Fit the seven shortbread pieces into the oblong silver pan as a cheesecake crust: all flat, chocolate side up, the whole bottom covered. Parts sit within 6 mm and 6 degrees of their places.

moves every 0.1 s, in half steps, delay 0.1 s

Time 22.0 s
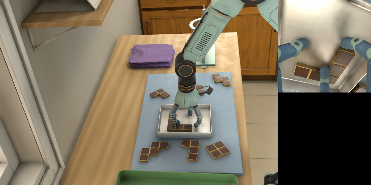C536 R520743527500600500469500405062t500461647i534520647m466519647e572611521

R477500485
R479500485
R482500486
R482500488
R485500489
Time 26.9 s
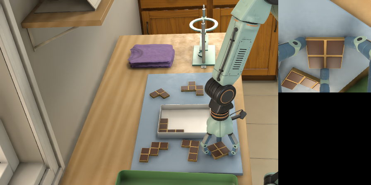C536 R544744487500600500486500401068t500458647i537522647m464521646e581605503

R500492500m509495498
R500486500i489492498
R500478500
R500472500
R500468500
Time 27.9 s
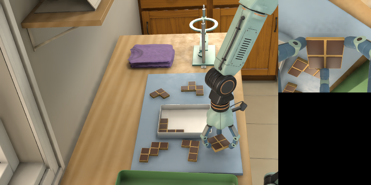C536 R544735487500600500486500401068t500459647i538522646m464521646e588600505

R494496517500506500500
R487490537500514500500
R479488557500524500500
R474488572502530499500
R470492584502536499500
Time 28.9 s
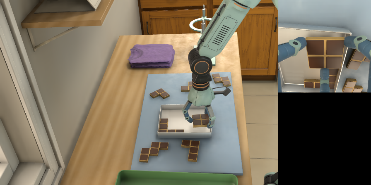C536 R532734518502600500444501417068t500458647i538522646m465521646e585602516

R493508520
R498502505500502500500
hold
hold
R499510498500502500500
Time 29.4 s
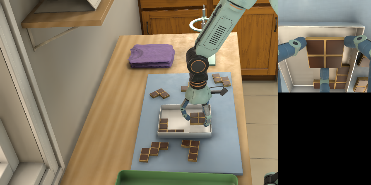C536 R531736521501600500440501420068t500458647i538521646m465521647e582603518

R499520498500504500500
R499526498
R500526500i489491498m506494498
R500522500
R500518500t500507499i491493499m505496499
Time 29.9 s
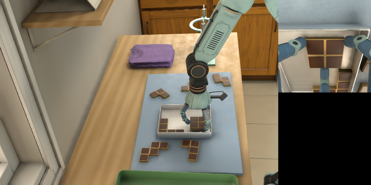C536 R531741521501600500438501421068t500458647i538521646m465520647e579606519

R500510500t500502500i497498500m502499500
Rt500499500i501500500m499501500
Rt500497500i503501500m497502500
Rt500496500i504502500m496502500
Rm497502500
Ri501501500
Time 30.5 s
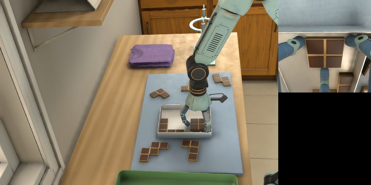C536 R531743521501600500438501421075t500454647i541523647m462522647e577607519

Ri499499500
R500498500
R500488500
R500478500500502500500t500506500i495498500m505497500
R496476506500512500500t500512500i489495500m510494500
R492480512500526500500t500512500i489495500m510494500
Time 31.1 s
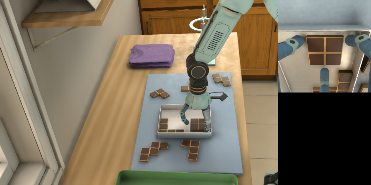C536 R531741521501600500438501422075t500454647i541522647m461523647e579606519

R485488517501540502500t500502500i496498500m502499500
R482494520501548502500t500505499i494497499m506497499
R479498523500554500500i496498500m503498500
R480500525500558500500t500505499i495497499m505497499
R479500523501554502500t500507499i492495498m507496498
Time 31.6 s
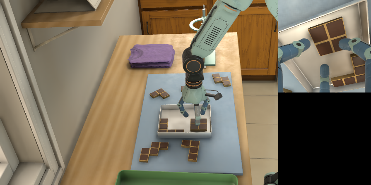C536 R526738527501600500411501455050t500467646i529517647m472517646e578606521

R482502520501546502500t500501500i498499500m502499500
R487512516500536500500i501501501m499501501
R494522511498524501500
R496524506501512502500
R500520500
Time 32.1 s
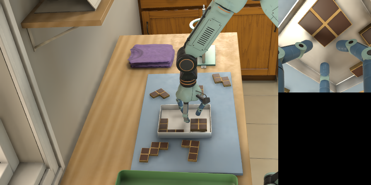C536 R523741531500600500401500488046t500469646i527516647m473516647e575609523

R502512495500500500500
R505504492
R506500487
R506500483
R507500480
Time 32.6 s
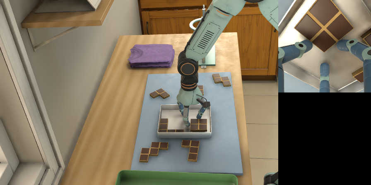C536 R524743529500600500401500489047t500468646i527516647m473516647e574610522

R507500480
R505500481
R505500481
R505500485
R504500488
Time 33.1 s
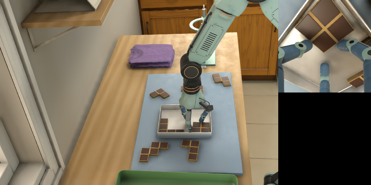C536 R525743523500600500401500489047t500468646i527516647m473516647e575609520

R503500490
R503500492
hold
hold
Rt500499501
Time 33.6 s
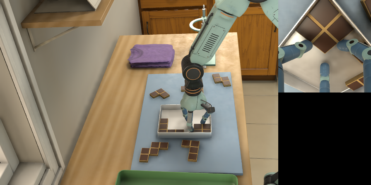C536 R526743522500600500401500488047t500469646i527516647m473516647e575608519

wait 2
R496500506
R491496510
R494478507
R499458503500498500500
R491446514500486500500
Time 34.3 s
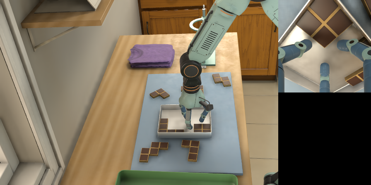C536 R525738523500600500401500488048t500468647i527516647m473516647e578607519

R477446535500474500500
R457466561500460500500
R444488582500448500500
R437498593500444500500
R437500593502444499500
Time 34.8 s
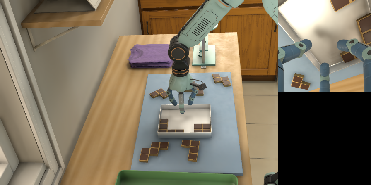C536 R515731538500600499410500456048t500468647i527516647m473516647e578607524

R437500593503442501500
R437502593503442501500
R437502593501444502500
R438504590500444500500
R445510581503450501500
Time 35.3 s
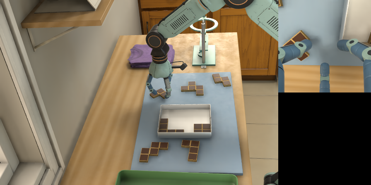C536 R498731563500600499445499416048t500468647i527516647m473516647e567619536

R452520570503456501500
R464522552503468501500
R477520535501478502500
R489510515501490502500
hold
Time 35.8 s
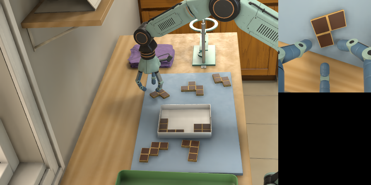C536 R488735577500600500474500403048t500468647i527516647m473516647e559634545

R500500500
hold
R500502500
R504512499500498500500
R506526498
R506532498
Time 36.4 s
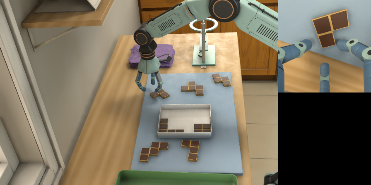C536 R488737577500600500475500403048t500468647i527516647m473516647e558635545

R504532499
R502526499500498500500
R503520501t500502499i499499499m501499499
R505510502t500506498i494496498m505497498
R510502505t500501500i499499500m500499500
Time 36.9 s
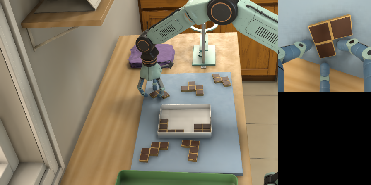C536 R489744577500600500476500403047t500468647i527516647m473516647e557638546

Rt500503499i496497499m504498499
Rt500499501i501501501m498501501
Rt500503499i496498499m503498499
Rt500503501i497498501m502499501
Rt500511501i491494501m509495501
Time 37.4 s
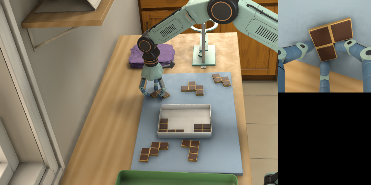C536 R490744578500600500476500403039t500472646i523514646m476514646e558637546

Rt500500501i501500501
Rt500497499m507496500
Rt500505497i494496496m503498497
Rt500509497i489494496m505497496
Rt500513496i486492494m507496495
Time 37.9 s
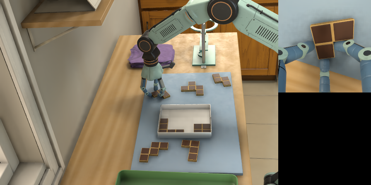C536 R490744578500600500476500403031t500474646i521513646m483510646e558637546

Rt500510497
R500496500i490491495m508496496
R500490500i490490495
R500482500
R502474499
